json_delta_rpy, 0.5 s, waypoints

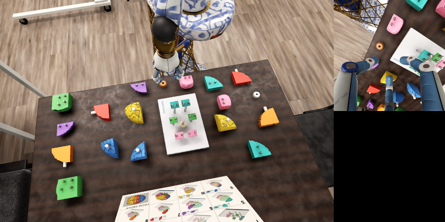R 326 -252 921, -7 2 -100, 96 -27 -7, 55, tips 0 -36 147, 31 18 146, -31 18 147. Base. Camera 718 -415 1566, -36 14 -92, 43 90 -3

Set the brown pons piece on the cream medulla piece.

{"arm": {"position": {"x": -50.6, "y": -0.6, "z": -81.4}, "rotation": {"roll": 0.0, "pitch": -0.1, "yaw": 0.1}, "grip": 0.40, "thumb": {"thumb_x": 0.0, "thumb_y": -0.4, "thumb_z": 0.0}, "index": {"index_x": 0.9, "index_y": 0.4, "index_z": -0.1}, "middle": {"middle_x": -0.8, "middle_y": 0.3, "middle_z": -0.1}}, "base": {"forward": -0.2, "left": 0.0, "turn_left": 0.0}}
